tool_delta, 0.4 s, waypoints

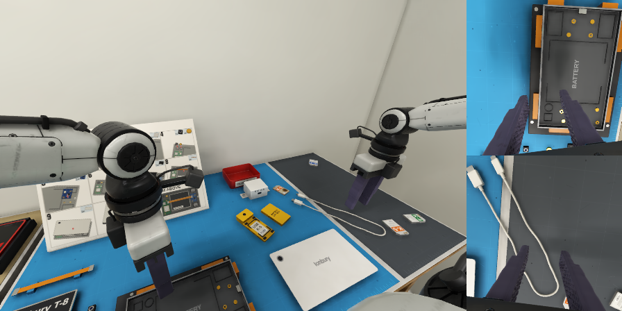R 379 378 432, -4 100 7, 94 2 34, 47. L -135 353 203, 0 100 0, 55 0 -84, 47. Base. Camera 430, 0 45 89, 100 0 0

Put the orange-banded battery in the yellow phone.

R422562500497491520500 L500500500500500500500 B500500500
